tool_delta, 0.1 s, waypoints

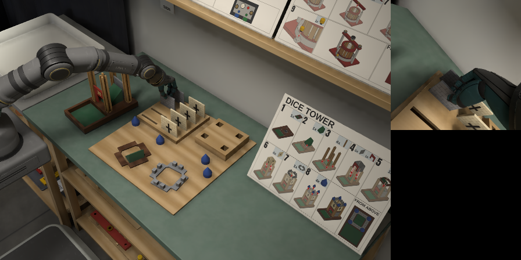R -110 1041 1317, 0 100 0, 68 0 74, 3, tips 13 32 104, 18 47 104, 4 47 102. Base. Camera 1119, 0 68 73, 100 0 0

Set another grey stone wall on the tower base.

R500500499500500500497t501508497i499496498m500496498 B500501500
